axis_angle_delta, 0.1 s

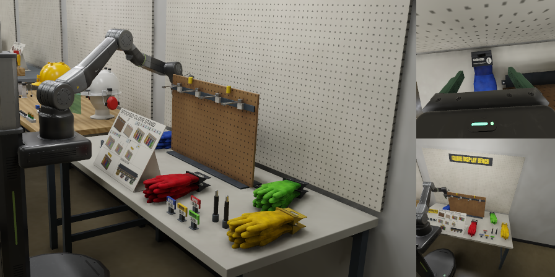R 819 153 216, 33 -1 -94, -1 -100 1, 103. Base. Camera -597 -2019 718, 57 78 -25, 81 -58 4

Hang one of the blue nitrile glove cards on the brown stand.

position: 1.0 0.6 -5.2; rotation: 0.60 -0.79 0.13 0.4
base: 0.0 0.0 0.0
